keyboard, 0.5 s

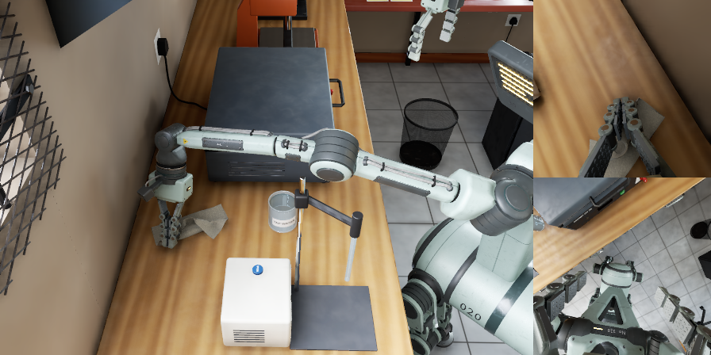R 377 607 1085, 0 100 0, 72 0 69, 116. L -227 899 759, -10 94 -33, -95 1 32, 2. Camera 932, -1 68 73, 100 1 0

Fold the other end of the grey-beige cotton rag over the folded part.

L> a2 r6 w2 k1 e4 x2
